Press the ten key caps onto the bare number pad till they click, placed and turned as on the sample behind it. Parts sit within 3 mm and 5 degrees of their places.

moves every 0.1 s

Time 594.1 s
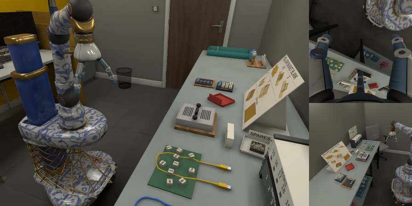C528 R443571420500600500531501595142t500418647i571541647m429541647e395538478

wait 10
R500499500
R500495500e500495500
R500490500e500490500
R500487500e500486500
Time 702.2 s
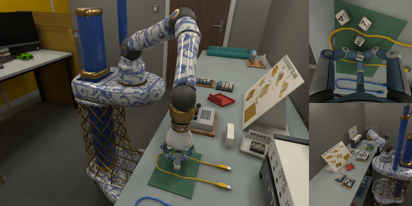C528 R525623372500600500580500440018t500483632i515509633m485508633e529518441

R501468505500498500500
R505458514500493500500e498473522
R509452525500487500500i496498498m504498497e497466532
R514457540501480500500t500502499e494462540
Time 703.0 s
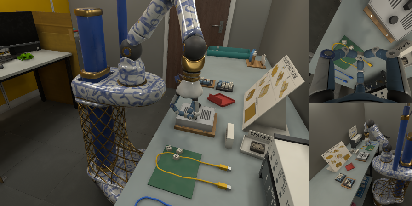C528 R536595407500600499600500495018t500483632i515508633m485508633e521490471

R521498565501468501500e482478537
R521500565501468500500e481482533
R522500565501468500500e479485528
R522500564501469500500e479488524
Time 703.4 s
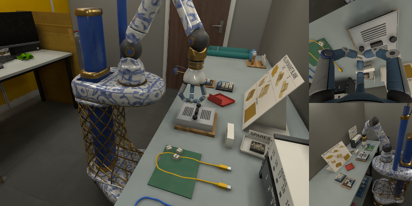C528 R545595435500600499591500542018t500483632i515508633m485508633e512481486

R522500564501469501500
R521499564501469501500
R521499564501469500500
R521500563501469500500
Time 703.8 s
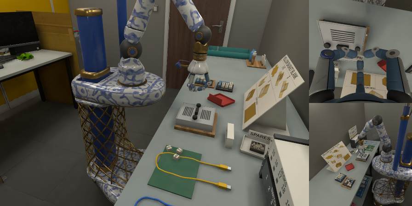C528 R554595464500600499561501580018t500483632i515508633m485508633e504477494

R521500563501469500500
R522499564501469500500
R522499564502469500500e505503518
R522500563502469500500
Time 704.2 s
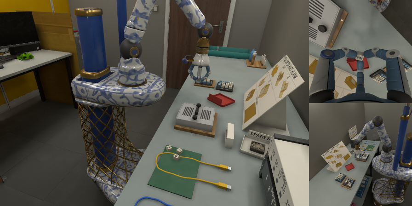C528 R564595492499600499516501599018t500483632i515508633m485508633e504478501

R521500563501469500500
R521500563501469500500
R522501564501469500500
R523502564501469500500
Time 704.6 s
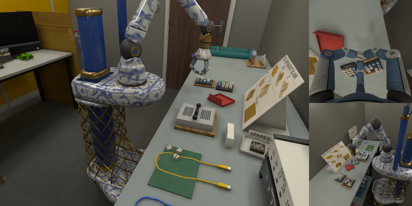C528 R573595521499600499469501595018t500483632i515508633m485508632e509481510

R522505564502469500500e519516525
R522513563502469500500
R522521561501470499500
R519530554501474499500
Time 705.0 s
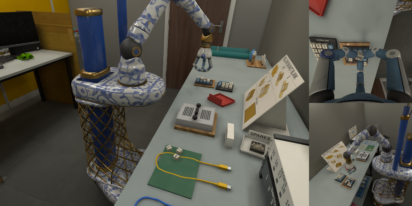C528 R582602548499600499429501571018t500483632i515508633m485508632e519491522

R515536544502479499500
R511536530502485500500
R507531517501491500500
R504521507
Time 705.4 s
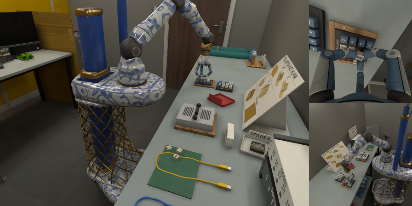C528 R585616561499600499416500555018t500483632i515508633m485508632e529503530

R502512501
R501506499
hold
hold
hold
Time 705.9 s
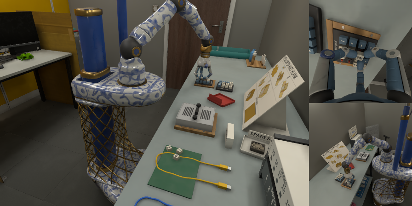C528 R586618561500600500417500555018t500483632i515508633m485508632e530505531

hold
R500503499500499499500
R499506498
R499506499
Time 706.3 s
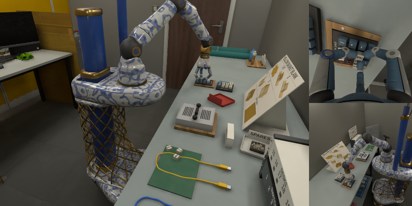C528 R585620560500600500416500554018t500483632i515508633m485508632e531505531

R500504500
hold
hold
hold
R500500500500499500500t500501500i498499499m502499499
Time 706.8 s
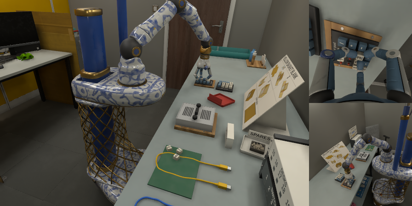C528 R586621560500600500416500554018t500483632i515508632m485508632e531506531

Rt500499500i499500500m501500500
Ri501501500m499501500
Rt500498500i502501500m498501500
Rt500498500i503501500m497502500
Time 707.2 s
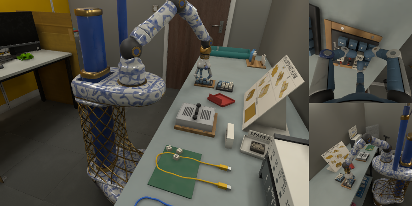C528 R586621560500600500416500554021t500481632i516509632m484508632e531506531

Rt500498500i502501500
Ri502501500
hold
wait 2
R501496500t500505500i496498500m504498500e497499503
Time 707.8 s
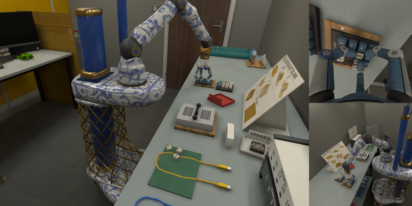C528 R586621560500600500416500554025t500480632i518510632m482509632e531506531

R502494501
R501496502t500505500i496498500m505498500
R501498500t500504500i496498500m505498500
Rt500504500i496498500m505498500
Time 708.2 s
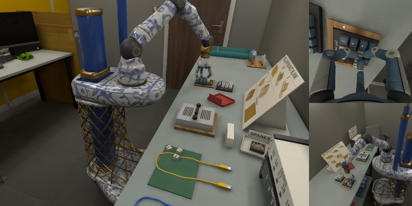C528 R586619561500600500416500554013t500486632i513507633m488507633e530505531

R500501500t500504500i496498500m504498500
R500503500t500504500i496498500m504497500
R500504500t500504500i496498500m504497500
R500507500t500504500i496498500m504497500
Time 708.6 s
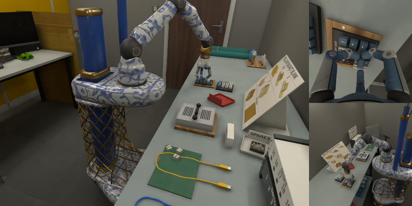C528 R586621561500600500416500554003t500491632i509505633m492504633e531506532

R500509500t500504500i496498500m505498500
R500509499t500504500i496498500m504498500
R499510499
Rt500503498i495497497m505497497
Rt500511492i485491487m515491487
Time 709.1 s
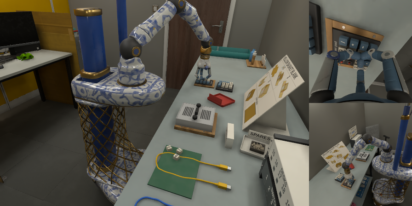C528 R586621561501600500416501554000t500493632i507504632m493504632e531506532

Rt500518485i477487477m523486476
Rt500519484i477486475m525486474
R499508499t500518485i478487476m524486475
R499503499t500510491i485491485m516491484
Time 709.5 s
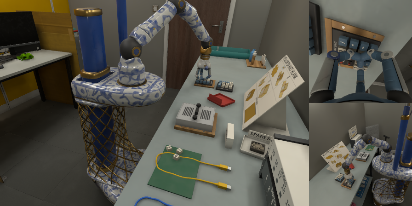C528 R586621561501600500416501554000t500494630i506504630m494503630e531507532

R499496499t500494499i502501497m499501497
R499483498t500482502i514508502m486508502
R498468497500501500500t500482503i516509503m484510503
R495459489500506500500t500486503
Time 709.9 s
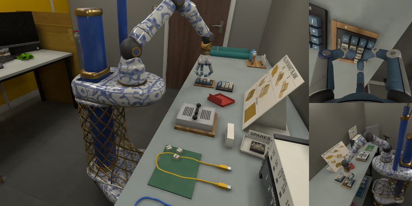C528 R586612560501600500417501555025t500478632i517510632m483510632e528502530

R493455479500511500500
R489460465500516500500
R484470453500522501500i501501500e474472479
R481482445500526501500
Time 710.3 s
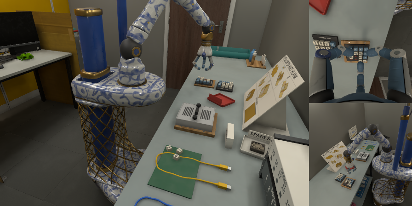C528 R580596542501600501436500577034t500475633i521512633m478513633e518489520

R479491440499529501500
R479497437499530501500
R478500437499530501500
R478500437499530501500
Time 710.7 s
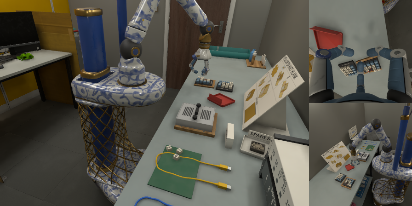C528 R571595515501600500476500597034t500475633i521512633m478513633e509481510

R478500437500530501500
R478501437500530501500e489493484
R479501437499530501500
R479500438499530501500
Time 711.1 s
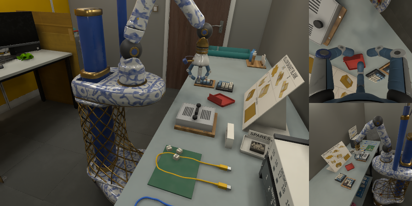C528 R562595488500600501521499598034t500475633i521512633m478513633e504478501

R479500437499530501500
R479500437499530500500
R479501438499529500500
R479501437499529501500
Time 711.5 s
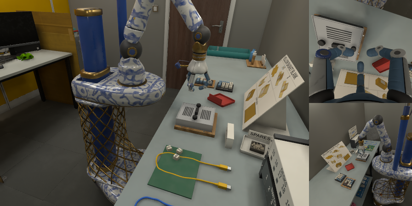C528 R552595460501600501562499579034t500475633i521512633m478513633e503477493

R479501437499530501500e514505488
R479500437499530501500e517507487
R478500437499530501500e519510482
R478501437499529501500e521512478
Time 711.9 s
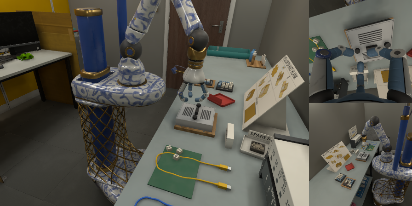C528 R543595432500600501591499542034t500475633i521512633m478513633e510480486

R479502438499529500500e523515475
R479505438499530500500
R478510438499530501500
R478520438499529500500
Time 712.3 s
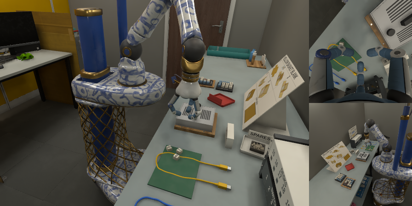C528 R534599404500600501600500498034t500475633i521513633m478513633e520489472

R480529440498528500500
R482536447498525500500e518539455
R485541458499520500500
R490538472499514500500
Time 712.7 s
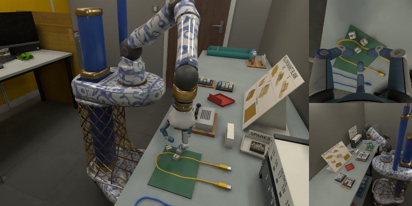C528 R526615383499600501593501464034t500475633i521513633m478513633e528506452

R494531483499509500500
R498521493
R500512498
R501505501
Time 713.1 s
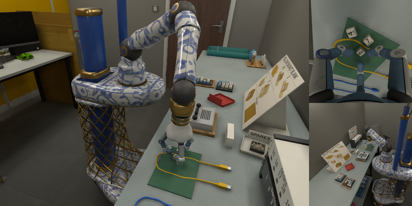C528 R525623380499600501591501459034t500475633i521513633m478513633e529513445

hold
R500500500
hold
R500500500
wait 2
R500504501t500506500i496497500m505497500
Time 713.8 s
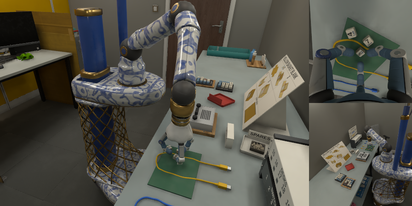C528 R526623380500600500591501459034t500475633i521513633m478513633e529513445

R500507502500501499500
R500507502i496497500
R499504501t500504500i496498500m505497500
R500502500t500503500i496498500m505497500
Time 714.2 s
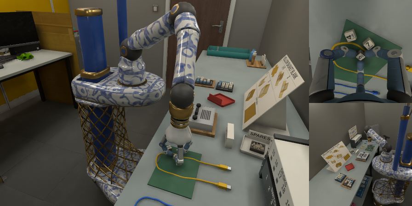C528 R525626380500600500591500458022t500481633i517509633m484509633e529514445

Rt500503500i496498500
Rt500501500i495498500m501499499
Rt500501499i498499499m503498498
Rt500502498i497498497m504497497
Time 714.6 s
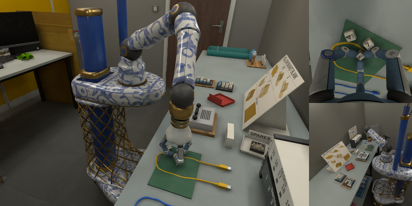C528 R526626380500600500591500458018t500482633i515508633m485508633e529514445

Rt500501498i498499497m504498497
Ri498499498m503499498
hold
R500499500
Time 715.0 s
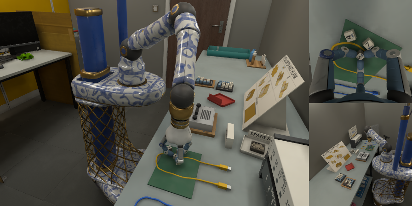C528 R526626380500600500591500458018t500482632i515508632m486508632e529514444

R500495500
R500488500
R500478501e500489510
R502467504500498500500e499483516
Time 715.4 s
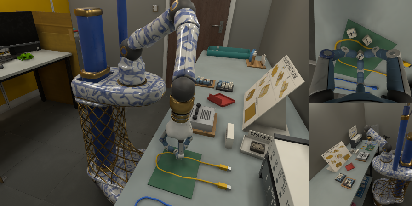C528 R526621380501600500591500458018t500482632i515508632m486508632e529511447

R506458514500495500500
R509453525500492500500t500502499
R515457539500488500500i497498498m503498498
R520466550500485501500
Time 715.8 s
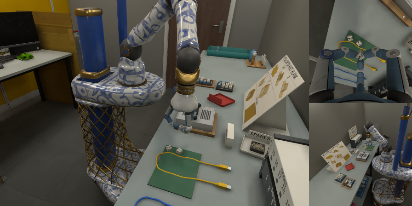C528 R531600394501600499596499472018t500482632i515508632m486508632e525497461

R522478558501482501500e489471548
R523488561501481501500
R525494563501481501500
R524498563501480500500
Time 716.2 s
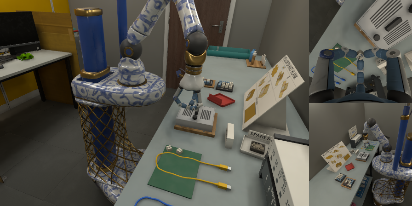C528 R541595421500600499600500501018t500482632i515508632m486508632e518485481

R524500563501480500500
R524500563501481501500e484490529
R524500563501481500500e486492526
R524499562501481500500
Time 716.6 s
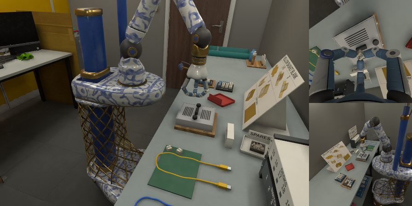C528 R551595449500600499595500530018t500482632i515508632m486508632e510480494

R524499562501481500500
R524500562501481500500
R524500562501480500500
R524499562501480500500
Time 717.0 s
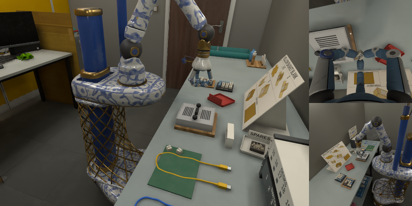C528 R561595477500600499582500557018t500482632i515508632m486508632e506478501

R524499562501481500500e503504521
R524500562501481500500e506506523
R524500562501481500500e508508522
R524500562501481499500
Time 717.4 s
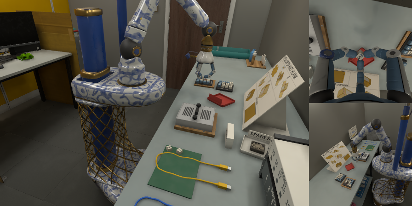C528 R570595502500600499565501576018t500482632i515508632m486508632e508481511

R524500562501481499500
R524500561501481500500
R525502561501481500500
R525505562501480500500e517521527
